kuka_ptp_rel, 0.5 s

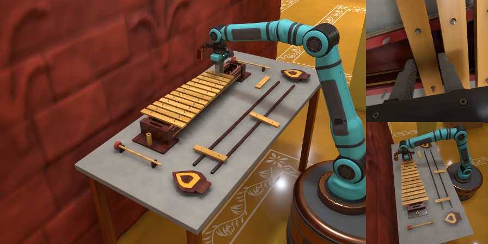R joints 38 19 85 0 76 -8, 681 -481 865, -1 1 -100, 50 86 0, 34. Base. Camera 644 1367 1800, 11 -82 -56, -99 -10 -5

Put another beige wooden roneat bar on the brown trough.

PTP_REL {A1 -5.38, A2 -4.82, A3 2.76, A4 0.00, A5 2.05, A6 5.39}
